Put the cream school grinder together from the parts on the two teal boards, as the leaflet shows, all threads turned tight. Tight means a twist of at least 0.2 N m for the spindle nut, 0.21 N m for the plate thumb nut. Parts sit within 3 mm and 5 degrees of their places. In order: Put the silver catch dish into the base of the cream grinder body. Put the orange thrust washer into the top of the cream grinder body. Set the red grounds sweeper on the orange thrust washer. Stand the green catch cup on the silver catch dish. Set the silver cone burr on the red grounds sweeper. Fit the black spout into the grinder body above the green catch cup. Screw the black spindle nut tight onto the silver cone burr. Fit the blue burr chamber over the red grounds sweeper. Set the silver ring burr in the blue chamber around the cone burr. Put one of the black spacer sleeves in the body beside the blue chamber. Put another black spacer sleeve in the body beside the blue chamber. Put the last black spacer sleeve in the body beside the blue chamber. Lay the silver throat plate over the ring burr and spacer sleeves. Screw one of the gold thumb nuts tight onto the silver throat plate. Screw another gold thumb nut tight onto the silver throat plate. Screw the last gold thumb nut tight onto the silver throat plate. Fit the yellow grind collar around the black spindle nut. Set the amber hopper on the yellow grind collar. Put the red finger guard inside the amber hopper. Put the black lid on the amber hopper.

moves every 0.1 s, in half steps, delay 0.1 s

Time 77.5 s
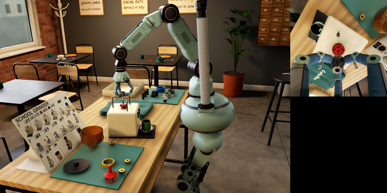C519 R467625621501600500400501508028t500476632i518510631m481510632e535512641

R498520500
R500522500
R500524500
R500532500
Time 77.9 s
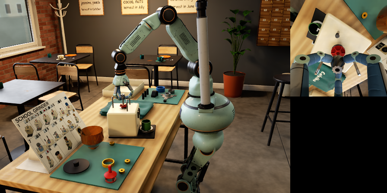C519 R467631621502600501400502508028t500476632i519509631m482510632e532514640

R500538500
R500534500
R500524500
R500512500
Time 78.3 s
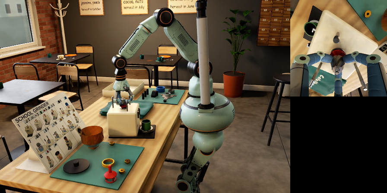C519 R467637621502600501400502508028t500476632i519509631m482510632e529517639

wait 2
R500502500t500509495i490493494m511493492
Rt500499500i499500500m501500500
Rt500498500i502501500m498501500
Rt500496500i504502500m496502500
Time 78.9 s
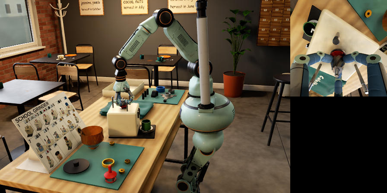C519 R467638621502600501400502508029t500475632i519510632m481510632e528517639

Rt500495501i506503500m494504500
Rt500495500i505504500m494504500
Rt500499501i503503501m496503501
hold
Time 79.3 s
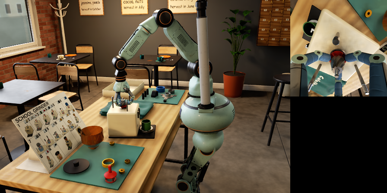C519 R467638621502600501400502508042t500470632i525513632m475514632e528517639

R500494500
R500482500
R500468500m501500500
R500456500
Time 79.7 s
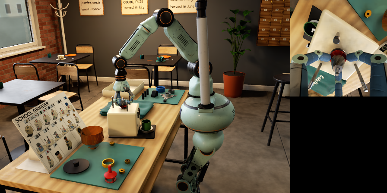C519 R467636621502600501400502508042t500471633i525514633m474515633e530516640

R500456500
R500462500
R500476500
R500490500
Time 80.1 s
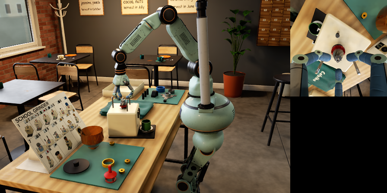C519 R467628621502600501400502508042t500471633i525514633m475515633e533513641

hold
R500500500
hold
Rt500498502i501502502m498501502
Rt500487510i511507510m488507510
Rt500470514i528516515m472516515
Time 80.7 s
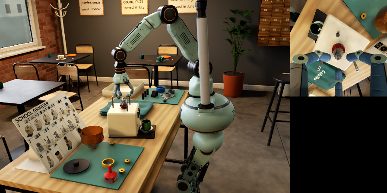C519 R467626621502600501400502508044t500470634i526515634m474515634e534513641

Rt500459512i538522512m462522512
Rt500462504i534520504m466519504
Ri521513499m478512499
Rt500488498
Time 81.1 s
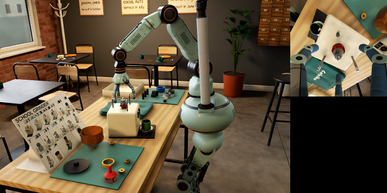C519 R467626621502600501400502508125t500430649i561535648m439535649e534513641

hold
Rt500496500i501500500
Rt500499500
hold
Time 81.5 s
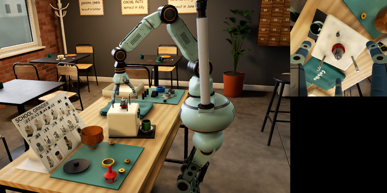C519 R467626621502600501400502508142t500418647i571541647m429541647e534513641

R501500508t500513500i490494500m511494500
R503498526
R507494550t500511499i491494499m509495499
R512492575t500507499i491495499m508495499
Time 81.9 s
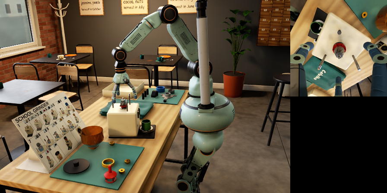C519 R467626625502600501400502508126t500429647i562536647m439535647e535512643

R514492593502500500500t500506500i490494500m509495500
R516490605t500505500i489494500m510494500
R518490609504498499500t500506500i489494500m510494500
R518490609504496497500t500507500i490494500m510494500
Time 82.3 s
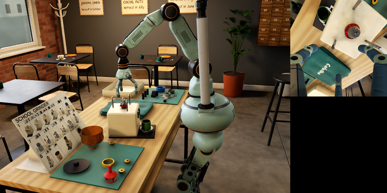C519 R470624645502600501400502508105t500436647i551529647m448529647e540509651

R519490611504496497500t500508500i489494500m510494500
R516490609504496499500t500508500i489494500m510494500
R516490609504496499500t500508500i490494500m510494500
R518492609504496497500t500509500i496497500m509495500
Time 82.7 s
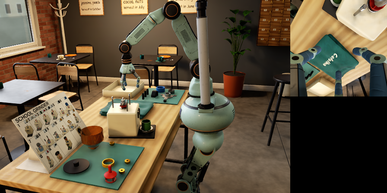C519 R474622669502600503400502505080t500445647i538522647m460523647e543508659

R518494609504498497500t500509500i496497500m505498500
R520496608506498497500t500511500i497498500m504498500
R522500606506496499500t500501500i498499500
R526504606504496499500t500507499i488494497m512493497
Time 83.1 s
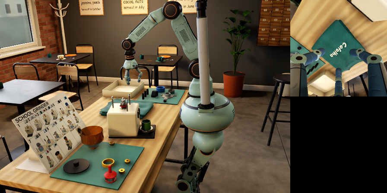C519 R479621694504600505400504502064t500457647i533519647m467519647e544508666

R530508605504496497500t500505500i499500500m501500500
R532514605504496497500t500505500
R534520602504496499500t500503500m495503501
R535524598506496499500
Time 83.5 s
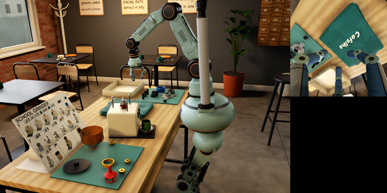C519 R485623714504600506400504500055t500462647i530517646m471517646e543510673

R541528596
R542532593504498497500
R544538591504496497500
R548544589504496497500
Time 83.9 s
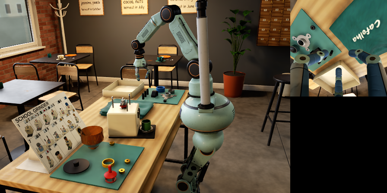C519 R494629736505600509400505497058t500463646i532519647m468519647e542514683

R550548588504496499500
R551550584504496499500
R549552580504498497500
R547558579504498497500
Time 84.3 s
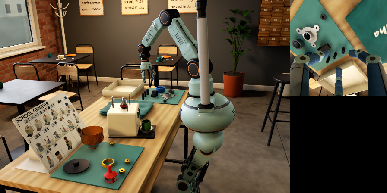C519 R505639755505599511400506494058t500463646i532519647m468519647e542520695

R542564571
R536570562
R526564543
R515550524
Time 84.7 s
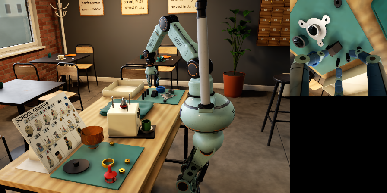C519 R515655772506599511400507494058t500463646i532519647m468519647e542533711

R505530509
hold
R500502500
hold
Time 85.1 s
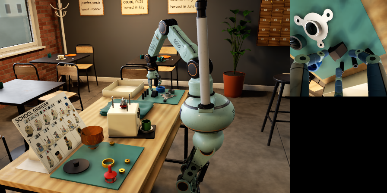C519 R516660774506599512400507494058t500463646i532519647m468519647e542536713

hold
R498516498502494500500
R498536498502488500500
R498554500
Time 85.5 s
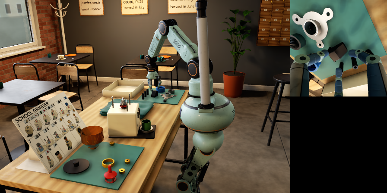C519 R516663774506599513401507490058t500463646i532519647m468519647e541536713

R500560500500496500500
R500550500
R500534500
R500518500
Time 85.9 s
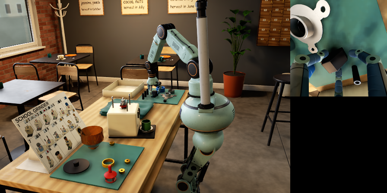C519 R516675774506599513401508487058t500463646i532519647m468519647e538544718

R500506500
R500500500
Rt500505500i495497500m505497500
Rt500512500i490494500m510494500
Ri490494500m510494500
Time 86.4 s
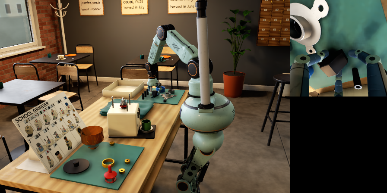C519 R516676774506599513401507487049t500468646i528516647m472517647e538545718

Rt500512500i490494500m510494500
Rt500503499i495497498m505497498
Rt500513494i484491492m517489491
Rt500517491i479488487m523485486
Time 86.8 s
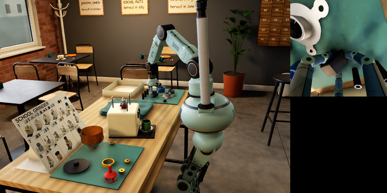C519 R516676774506599513401507487037t500473647i522512646m477514647e538545718

Ri480489489
Ri481490490m521486488
hold
hold
R500484500m520486489
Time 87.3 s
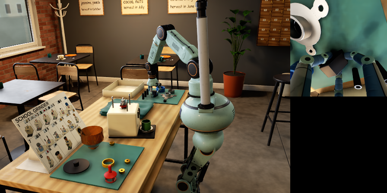C519 R516676774506599513401507487035t500474646i521512645m478514646e538545718

R499464496
R500444482498498500500
R497430464498494500500
R494428440498488500500t500518492i480490489m521484487
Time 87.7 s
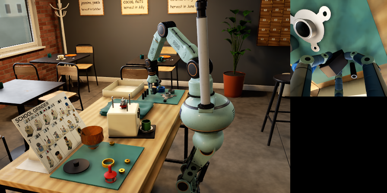C519 R516667772505599513401507486035t500474646i521512645m477514646e540540715

R492432420498480498500
R492442408498472498500
R491452402496466499500t500521490i478488487m525483484
R491456398494462499500t500523489i476486485m528481482
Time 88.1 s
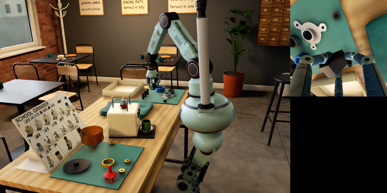C519 R514653754503599513405507469035t500474646i520512645m477513646e542525701

R490462396494458499500t500524488i474485484m529480481
R490464394496456499500
R490468396496456501500
R490468394496456501500
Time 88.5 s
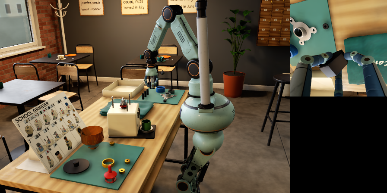C519 R511643728500599511422506438034t500474646i520512645m477513646e548511682

R490468394496456501500
R490468394496456501500
R490470394496456501500
R490468394496456501500
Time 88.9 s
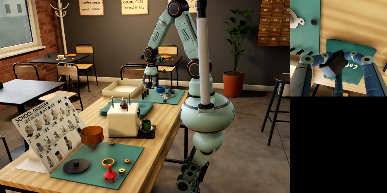C519 R510637708496600509443505418034t500474646i520512645m477513646e553506671

R490468394496456501500
R488470393498456500500i475486485m529479480
R488472393498456502500
R490476390498456502500
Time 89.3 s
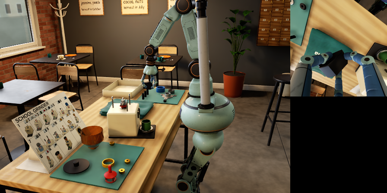C519 R507629682493600506477505403034t500474646i520512645m477513646e565500657

R490482390498456502500
R488490391498456502500
R487496389498456502500
R487504389499458504500
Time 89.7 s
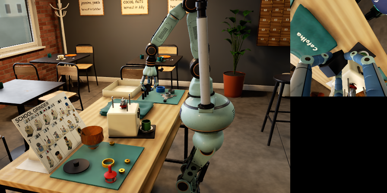C519 R505627658490599504510505401034t500474646i520512645m477513646e570499653

R489512388501458504500
R490520390500464502500
R488528393498472502500
R487534399498480502500
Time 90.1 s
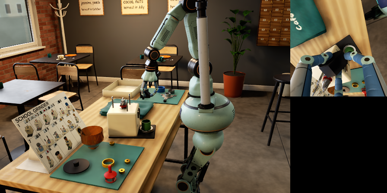C519 R503631634487599502536507407034t500474646i520512645m477513646e563500649

R490538409498486502500
R493532432498492500500i476485486m528478480
R494524454
R497512478
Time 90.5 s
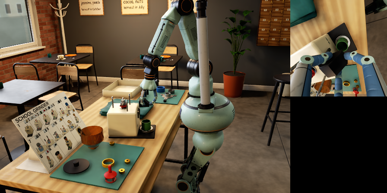C519 R501637619486599502542507409034t500474646i519511645m477513646e554503642

R499504492t500519491i483489491m523482485
Rt499517492i486491493m520483487
hold
Rt499521491i482490491m523482486
R496502503501498504500t499523489i479488489m526481483
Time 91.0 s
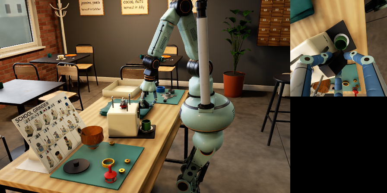C519 R501638618486599501542507409035t500473646i520511645m477512646e553504642

R492506503501496506500t499526487i477486486m529479480
R490506501
R490506501
R492506501
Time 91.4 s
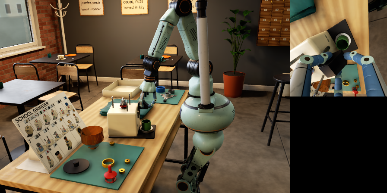C519 R500639618484599501543508410034t500473645i520511645m477512646e552504641

R496508501
R498510500
R498512500
R500516500
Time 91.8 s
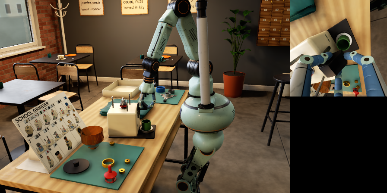C519 R499641618484599501543508410034t500474645i520511645m477512646e549505640

R500522500
R500530500t499525487i478486487
R500532500
R502526500
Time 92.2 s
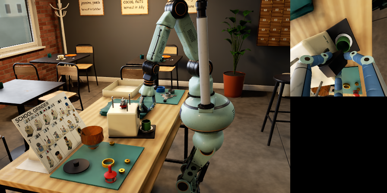C519 R499646618484599501543508410034t500474645i520511645m477513646e544508638

R502520500
R500510500
R500504500
hold
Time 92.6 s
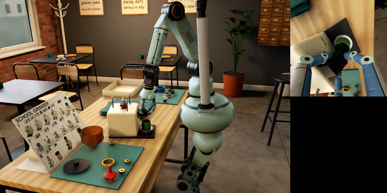C519 R499650618484599501543508410034t500474645i520511645m477513646e542509637

hold
Rt499520492i484490492m523483486
Rt500507498i494496498m508494497
Rt500499500i501500500m499500500
Rt500497500i502502500m497501500
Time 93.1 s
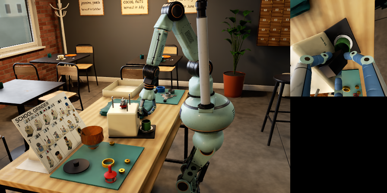C519 R499650618484599501543508410035t500473646i520511645m477513646e542509637

Rt500497500i503502500m497501500
hold
hold
Ri503502500m499501500
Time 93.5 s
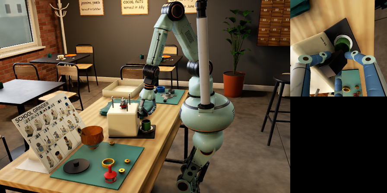C519 R499650618484599501543508410042t500470646i523514646m473514646e542509637

R500496500t500499500i504502500
R500484500t500498501i504502501
R500468500i503502501m499501501
R500450500
R500440502t500505500i496498500m504498500
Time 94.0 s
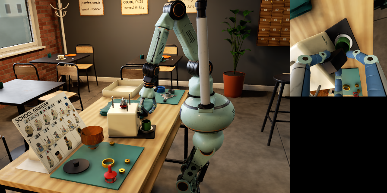C519 R499645618484599501543508410048t500468647i527516646m472516647e548506640

R500440518i496498500
R499448540500502500500t500501500i499500500m502499500
R499462573500506498500t500507498i492495497m509495497
R501476597500508498500t500501500i500499500m501500500
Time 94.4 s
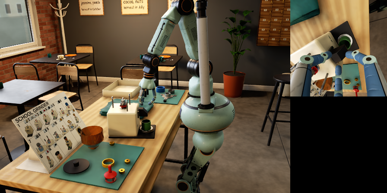C519 R499634623483599501543508410040t500472647i524514646m475514647e557502645

R500486609499512496500t500507498i492495497m508496497
R501494613499516496500t500498501i502501501m498502501
R505502612499518496500i502501501
R511506612499520496500
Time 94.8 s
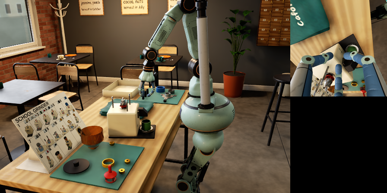C519 R499630648486599500533505406032t500475646i520512645m480512645e564500653

R517512613499520496500m498501501
R522516610499520494500
R528520607499520494500
R532524605501520496500
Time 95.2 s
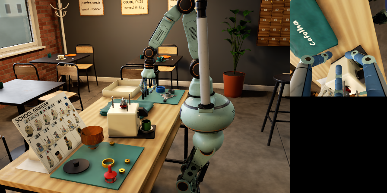C519 R504632672490599499519502402037t500473647i523513646m477514647e561501658

R536528606501520496500
R540530604501520494500
R544532601499520494500
R545534599499518494500
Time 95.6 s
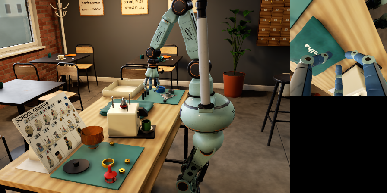C519 R511637692492600500506500400037t500473647i523513646m477514647e557503665

R547536599501520494500
R549540596501520494500
R549542594501520496500
R549542594501520496500
